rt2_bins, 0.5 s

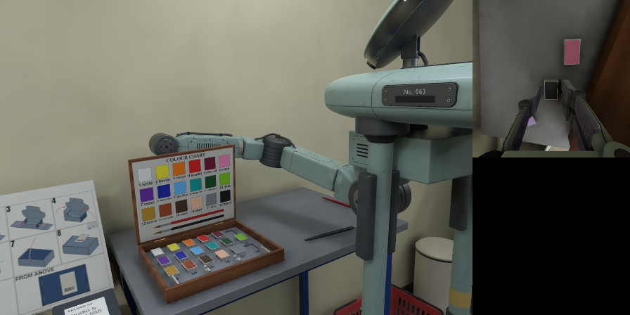R 575 453 34, 0 0 -100, -94 -34 0, 36. Base. Camera -354 620 422, 90 -38 -20, -40 -92 -6

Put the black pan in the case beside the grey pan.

0 128 128 123 128 128 128 225 128 128 128
